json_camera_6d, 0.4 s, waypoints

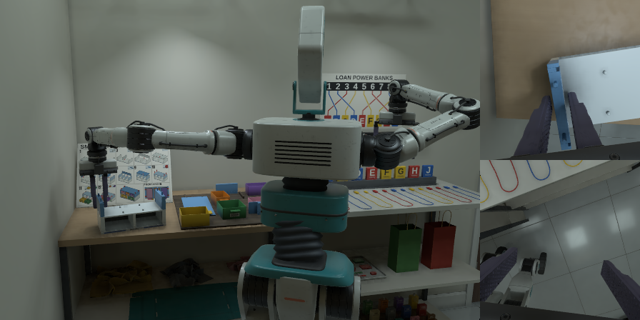R 602 -21 1624, -1 98 19, 96 6 -26, 128. L -522 165 1547, 0 98 18, 91 -7 41, 26. Base. Camera 1416, 1 -98 -19
{"right": {"position": [0.602, -0.021, 1.624], "rotation": [0.265, -0.178, 0.948, 0.964, 0.058, -0.258], "gripper": 0.128}, "left": {"position": [-0.522, 0.165, 1.547], "rotation": [-0.415, -0.169, 0.894, 0.910, -0.072, 0.408], "gripper": 0.026}, "base": [0.000, 0.000, 0.000]}

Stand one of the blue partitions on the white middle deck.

{"right": {"position": [0.603, -0.021, 1.623], "rotation": [0.265, -0.178, 0.948, 0.964, 0.058, -0.258], "gripper": 0.128}, "left": {"position": [-0.521, 0.156, 1.545], "rotation": [-0.427, -0.169, 0.889, 0.904, -0.069, 0.421], "gripper": 0.025}, "base": [0.000, 0.000, 0.000]}
